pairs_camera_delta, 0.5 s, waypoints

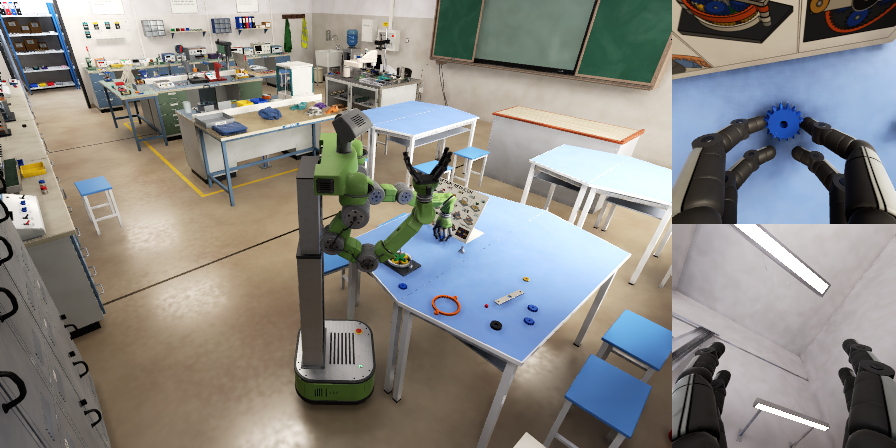R 322 -242 1319, -8 -81 -58, -99 11 -1, 126, tips 18 -74 147, 18 74 147, -18 74 147, -18 -74 147. L 627 83 2229, -1 86 51, 46 46 -76, 38, tips 18 26 147, 18 -28 146, -18 -17 144, -18 17 144. Base. Camera 1233, 0 -86 -51

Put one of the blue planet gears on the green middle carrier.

R: position x=+0 y=+0 z=+0 rotation rx=-0.1 ry=+0.0 rz=+0.0 thumb thumb_x=+0 thumb_y=+0 thumb_z=+0 index index_x=+0 index_y=+0 index_z=+0 middle middle_x=+0 middle_y=+0 middle_z=+0 ring ring_x=+0 ring_y=+0 ring_z=+0 | L: position x=+0 y=-64 z=-18 rotation rx=+0.1 ry=-4.3 rz=-2.9 grip=-15 thumb thumb_x=+0 thumb_y=-7 thumb_z=-2 index index_x=+0 index_y=+10 index_z=-2 middle middle_x=+0 middle_y=+0 middle_z=+0 ring ring_x=+0 ring_y=+0 ring_z=+0 | base forward=+0 left=+0 turn_left=+0.0
